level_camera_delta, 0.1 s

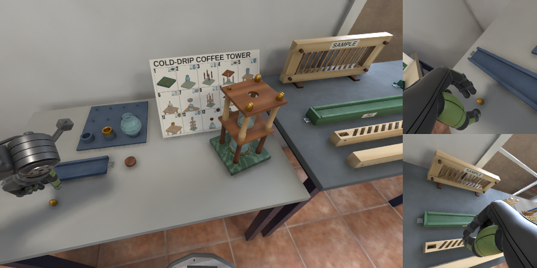R 491 209 411, 0 100 -1, 37 1 93, 0, tips 15 41 123, 18 52 125, 7 44 68, -10 41 61, -22 40 55. L -424 481 233, -3 100 1, 99 3 -13, 27, tips 15 -26 124, 24 -68 125, 7 -68 125, -10 -40 66, -21 -39 60. Base. Camera 1303, 0 75 66, 100 0 0

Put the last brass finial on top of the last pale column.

R500500500500500500500t501503499i500498499m500500500r500500500l500500500 L468533485500489500501t500501500m500500500r500500500l500499500
